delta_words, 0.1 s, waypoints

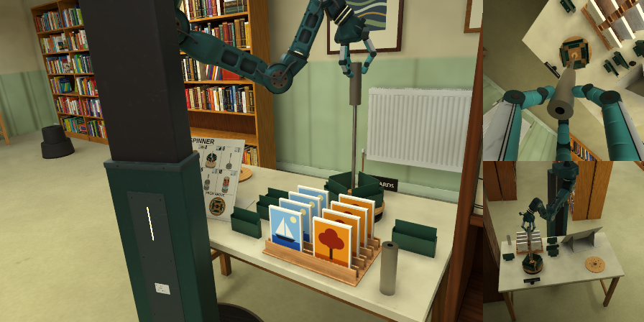R 347 122 1138, 16 98 9, -93 11 36, 29, tips 0 -24 151, 21 12 151, -17 10 151. Base. Camera 1333, -3 32 95, 100 8 0

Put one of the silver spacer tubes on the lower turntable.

R left 1 down 22 tipaway 1 tipleft 1 close 14t500511496i476492487m520497490 B501500500
